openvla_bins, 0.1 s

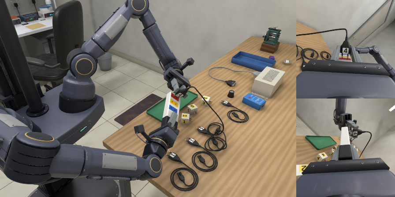R 83 71 805, 38 -60 71, 59 -43 -68, 28. L 125 -25 837, 4 54 -84, -78 -51 -37, 34. Camera 701, -1 -81 -58

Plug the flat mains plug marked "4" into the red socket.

128 128 128 128 128 128 0 127 130 128 128 128 128 1
